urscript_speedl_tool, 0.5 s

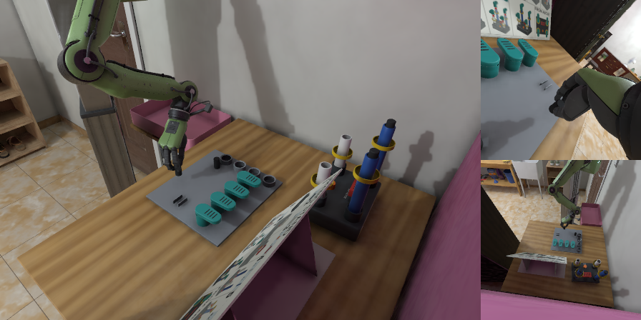R -192 586 733, -3 100 -8, -30 -9 -95, 13, tips 15 32 124, 24 60 125, 6 60 126, -11 43 56. Base. Camera 662, 0 61 79, 100 0 0

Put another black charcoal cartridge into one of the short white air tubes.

speedl(in_tool([0.151, 0.001, -0.054, -0.12, 0.15, -0.12]), a=5)
rq_move(255)
set_thumb([0.000, 0.000, 0.000])
set_index([0.000, 0.000, 0.000])
set_middle([0.000, 0.000, 0.000])
set_ring([0.000, 0.000, 0.000])
set_base([0.000, 0.000, 0.000])
